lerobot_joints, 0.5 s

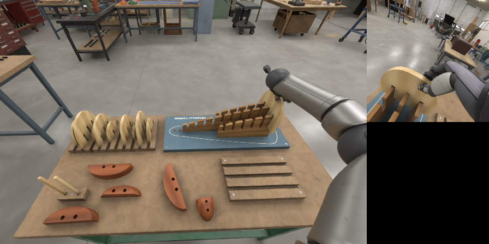R joints 116 46 51 63 -114 -73 122, 639 -444 250, 43 -11 -90, -7 -99 9, 7, tips 12 26 105, 19 46 105, 5 46 105, -8 36 47. Torso joints 836. Base. Camera 132 -5 649, 69 -2 -72, -3 -100 0
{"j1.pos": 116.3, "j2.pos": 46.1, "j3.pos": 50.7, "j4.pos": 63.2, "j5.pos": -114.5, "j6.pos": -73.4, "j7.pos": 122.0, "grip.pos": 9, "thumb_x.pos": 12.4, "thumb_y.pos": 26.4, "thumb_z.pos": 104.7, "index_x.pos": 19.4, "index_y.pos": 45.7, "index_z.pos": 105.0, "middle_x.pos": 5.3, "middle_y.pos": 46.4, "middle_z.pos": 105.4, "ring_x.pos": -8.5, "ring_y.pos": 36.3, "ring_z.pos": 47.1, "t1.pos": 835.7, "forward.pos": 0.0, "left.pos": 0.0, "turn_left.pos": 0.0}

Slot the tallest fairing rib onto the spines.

{"j1.pos": 114.1, "j2.pos": 46.8, "j3.pos": 53.1, "j4.pos": 63.5, "j5.pos": -116.4, "j6.pos": -73.8, "j7.pos": 122.8, "grip.pos": 0, "thumb_x.pos": 16.9, "thumb_y.pos": 43.6, "thumb_z.pos": 99.2, "index_x.pos": 17.3, "index_y.pos": 34.9, "index_z.pos": 100.2, "middle_x.pos": 5.2, "middle_y.pos": 41.0, "middle_z.pos": 103.0, "ring_x.pos": -8.4, "ring_y.pos": 36.4, "ring_z.pos": 47.1, "t1.pos": 836.2, "forward.pos": 0.0, "left.pos": 0.1, "turn_left.pos": 0.0}
